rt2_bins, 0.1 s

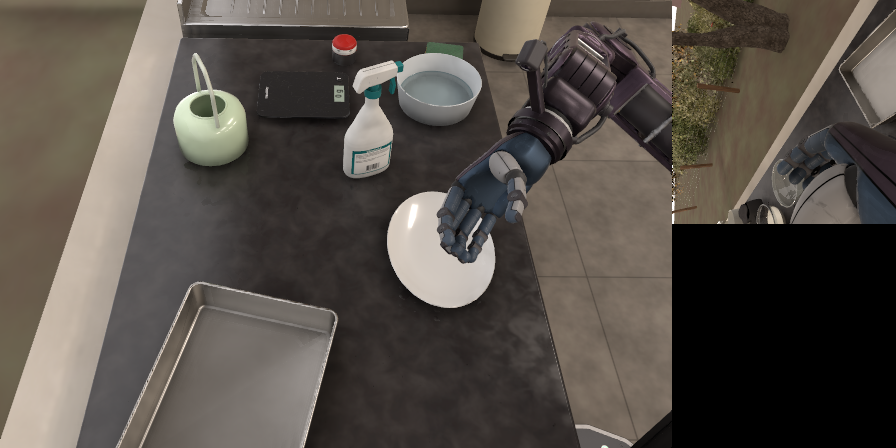R 526 22 556, 21 97 15, 72 -5 -69, 51, tips 13 9 105, 18 72 106, 3 73 105, -10 73 102, -23 75 92. Camera 672 377 996, -2 -63 -78, -100 1 2

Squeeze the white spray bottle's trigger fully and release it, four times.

0 132 115 129 145 139 135 81 128 128 128 128 128 128 128 128 128 128 128 128 128 128 128
